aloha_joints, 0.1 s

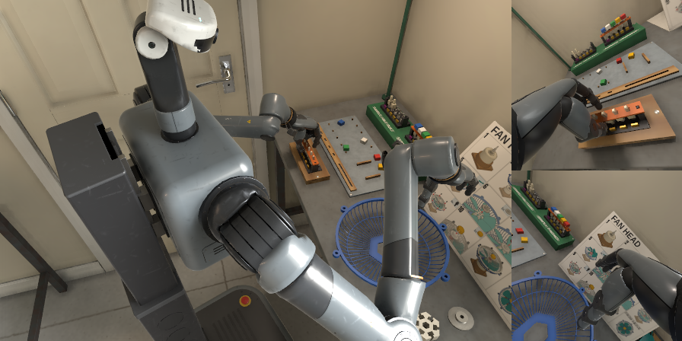R joints 22 49 -19 125 34 -89 43, 560 -233 193, 0 0 -100, 100 0 0, 96, tips 17 -13 122, 29 106 123, 6 107 125, -18 107 121. L joints 1 48 -30 128 13 -69 53, 495 200 58, 4 -6 -100, -100 -1 -4, 15, tips 17 -24 123, 25 -68 125, 6 -44 73, -13 -40 65. Torso joints 663. Base. Camera -68 -530 897, 31 62 -72, 86 -51 -7
[0.019, 0.833, -0.531, 2.242, 0.225, -1.211, 0.918, 0.16, 0.017, -0.024, 0.123, 0.025, -0.068, 0.125, 0.006, -0.044, 0.073, -0.013, -0.040, 0.065, 0.379, 0.856, -0.332, 2.184, 0.600, -1.556, 0.757, 1.00, 0.017, -0.013, 0.122, 0.029, 0.106, 0.123, 0.006, 0.107, 0.125, -0.018, 0.107, 0.121, 0.663, 0.000, 0.000, 0.000]

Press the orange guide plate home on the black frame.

[0.035, 0.844, -0.508, 2.276, 0.258, -1.253, 0.914, 0.16, 0.017, -0.024, 0.123, 0.026, -0.068, 0.125, 0.006, -0.044, 0.074, -0.013, -0.040, 0.066, 0.379, 0.857, -0.332, 2.184, 0.600, -1.556, 0.757, 1.00, 0.017, -0.013, 0.122, 0.029, 0.106, 0.124, 0.006, 0.107, 0.125, -0.018, 0.107, 0.121, 0.663, 0.000, 0.000, 0.000]
